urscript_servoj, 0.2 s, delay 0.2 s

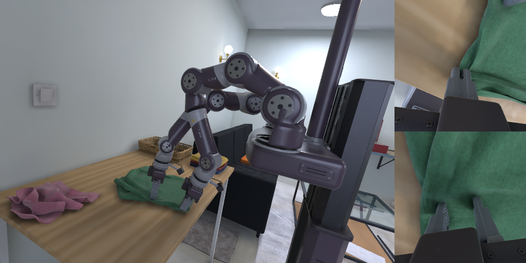R joints -35 92 -11 67 1 25 4, 489 118 17, 11 9 -99, 50 -86 -2, 40. L joints -9 58 37 114 0 -49 31, 326 148 35, 35 -5 -94, 35 -92 18, 4. Torso joints 818. Base. Camera 70 759 463, 37 -91 -19, -91 -40 14
servoj([-0.6186, 1.6031, -0.1941, 1.1643, 0.0143, 0.4282, 0.0784]) # right
rq_move(147) # right
servoj([-0.1579, 1.0080, 0.6428, 1.9932, 0.0071, -0.8615, 0.5413]) # left
rq_move(245) # left
set_torso([0.818])
set_base([0.000, 0.000, 0.0000])

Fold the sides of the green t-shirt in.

servoj([-0.6192, 1.6135, -0.1935, 1.1548, 0.0044, 0.4232, 0.0874]) # right
servoj([-0.1710, 0.9808, 0.6345, 2.0320, 0.0141, -0.7879, 0.5477]) # left
rq_move(239) # left
set_base([0.000, 0.000, 0.0001])
